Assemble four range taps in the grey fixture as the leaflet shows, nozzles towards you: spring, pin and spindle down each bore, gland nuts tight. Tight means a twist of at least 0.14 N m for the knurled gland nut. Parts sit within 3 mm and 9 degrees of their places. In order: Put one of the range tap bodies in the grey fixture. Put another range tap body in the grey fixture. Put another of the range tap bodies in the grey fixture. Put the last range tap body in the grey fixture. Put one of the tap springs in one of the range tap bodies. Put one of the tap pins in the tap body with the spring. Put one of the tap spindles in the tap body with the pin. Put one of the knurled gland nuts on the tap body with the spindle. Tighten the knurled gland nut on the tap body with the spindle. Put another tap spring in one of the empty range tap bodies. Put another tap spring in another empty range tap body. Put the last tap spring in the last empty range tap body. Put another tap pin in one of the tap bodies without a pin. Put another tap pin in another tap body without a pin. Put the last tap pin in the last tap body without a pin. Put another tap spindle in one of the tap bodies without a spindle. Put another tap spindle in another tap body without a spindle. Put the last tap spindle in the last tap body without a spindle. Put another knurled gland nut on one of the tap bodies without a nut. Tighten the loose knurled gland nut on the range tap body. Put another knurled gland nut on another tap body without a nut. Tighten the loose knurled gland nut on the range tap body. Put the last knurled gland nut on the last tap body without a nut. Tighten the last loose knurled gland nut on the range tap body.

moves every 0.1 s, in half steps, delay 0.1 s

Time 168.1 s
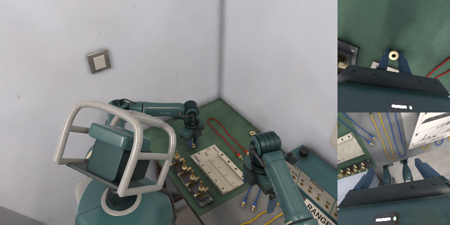C540 R552711397500600501540501408110e562680327 L508774513499600500575500566025e435706502

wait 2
L495474484500486500500
L491448468500470500500
L487438454502454499500
L485448446501440502500
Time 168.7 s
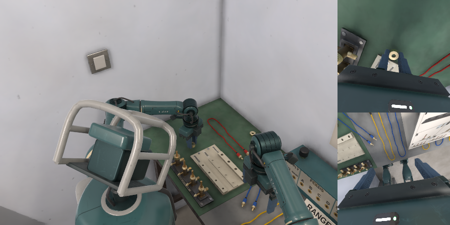C540 R552711397500600501540501408110e562680327 L507767508500600501565500576025e433704502

L485456446499434503500e487480501
L486462447498432501500
L485466450498432501500
L486468452498432501500
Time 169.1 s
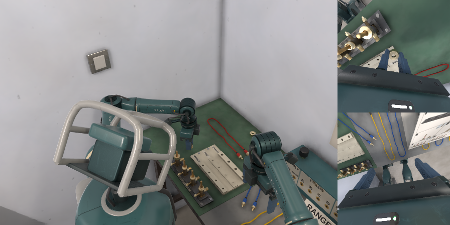C540 R552711397500600501540501408110e562680327 L504758497499600500523500597025e429701503

L489466453500432500500
L487468449500432500500
L487468445498432501500
L486466443498434501500
